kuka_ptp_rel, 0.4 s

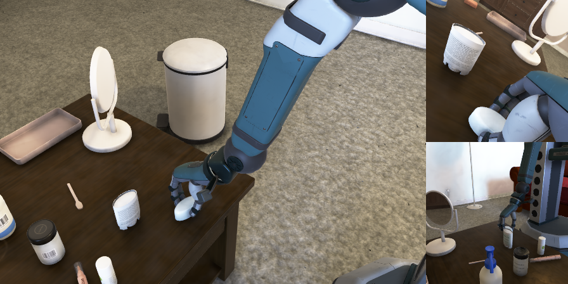R joints 87 83 81 -22 15, 119 -595 22, 16 -2 -99, -15 -99 0, 28, tips 15 26 124, 21 68 125, 4 69 125. Torso joints 468. Camera 525 -223 683, -61 -45 -66, -60 80 0

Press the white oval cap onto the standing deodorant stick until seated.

PTP_REL {A1 -0.02, A2 -2.05, A3 1.94, A4 0.10, A5 0.02}
GRIP(12.8)
